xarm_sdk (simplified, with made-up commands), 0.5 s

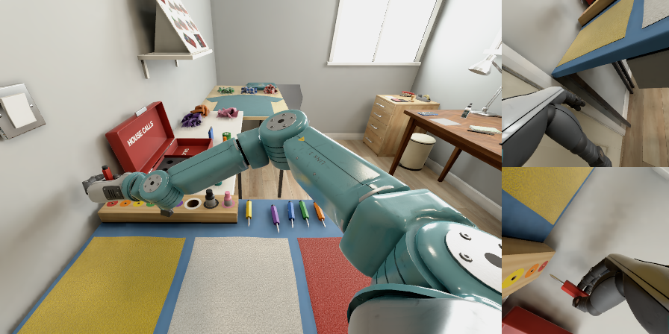R 735 -171 990, 94 -29 -17, 29 96 2, 14, tips 15 30 125, 21 57 126, 4 59 125. L 332 106 794, -3 0 -100, -100 0 3, 96, tips 15 12 123, 21 -106 124, 4 -106 125. Base. Head -50 32. Camera 155 -69 1312, 55 -65 -53, -77 -64 0
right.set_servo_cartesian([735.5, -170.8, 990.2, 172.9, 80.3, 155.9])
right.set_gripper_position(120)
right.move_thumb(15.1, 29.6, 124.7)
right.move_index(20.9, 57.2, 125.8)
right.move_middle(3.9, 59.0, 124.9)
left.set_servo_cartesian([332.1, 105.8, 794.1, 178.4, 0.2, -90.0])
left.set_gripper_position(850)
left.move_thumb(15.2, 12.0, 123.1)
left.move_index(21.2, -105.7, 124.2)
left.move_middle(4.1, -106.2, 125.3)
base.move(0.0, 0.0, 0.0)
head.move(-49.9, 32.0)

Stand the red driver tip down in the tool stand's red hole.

right.set_servo_cartesian([766.7, -156.4, 972.3, 172.6, 80.2, 155.8])
right.set_gripper_position(1)
right.move_thumb(16.6, 45.8, 119.9)
right.move_index(20.2, 46.7, 121.8)
right.move_middle(4.1, 55.0, 123.3)
left.set_servo_cartesian([332.1, 105.8, 794.3, 178.4, 0.1, -90.0])
base.move(0.1, 0.0, 0.0)
head.move(-49.8, 32.1)
